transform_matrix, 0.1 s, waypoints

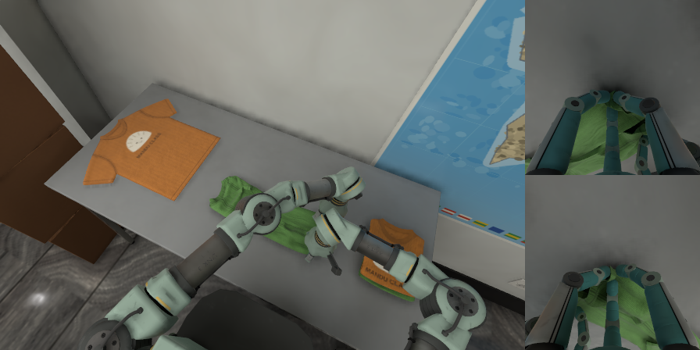R 474 -68 16, 3 3 -100, -29 96 2, 12, tips 0 -12 147, 13 7 148, -14 8 146. L 599 -64 17, -3 3 -100, -22 -97 -2, 10, tips 0 10 147, 11 -6 147, -14 -9 146. Base. Camera 155 -7 888, 49 21 -85, 43 -90 3
right matrix: -0.957 -0.288 0.031 0.474 -0.287 0.958 0.028 -0.068 -0.037 0.018 -0.999 0.016; gripper: 0.012; thumb: 0.000 -0.012 0.147; index: 0.013 0.007 0.148; middle: -0.014 0.008 0.146
left matrix: 0.974 -0.223 -0.030 0.599 -0.222 -0.975 0.031 -0.064 -0.036 -0.024 -0.999 0.017; gripper: 0.010; thumb: 0.000 0.010 0.147; index: 0.011 -0.006 0.147; middle: -0.014 -0.009 0.146
base: 0.000 0.000 0.000

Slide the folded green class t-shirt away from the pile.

right matrix: -0.958 -0.285 0.022 0.473 -0.285 0.958 0.023 -0.069 -0.027 0.015 -1.000 0.013; gripper: 0.000; thumb: 0.000 -0.008 0.146; index: 0.007 0.004 0.147; middle: -0.016 0.008 0.147
left matrix: 0.972 -0.233 -0.021 0.599 -0.233 -0.972 0.020 -0.063 -0.025 -0.015 -1.000 0.014; gripper: 0.000; thumb: 0.000 0.006 0.147; index: 0.007 -0.004 0.147; middle: -0.013 -0.008 0.147
base: 0.000 0.001 0.000
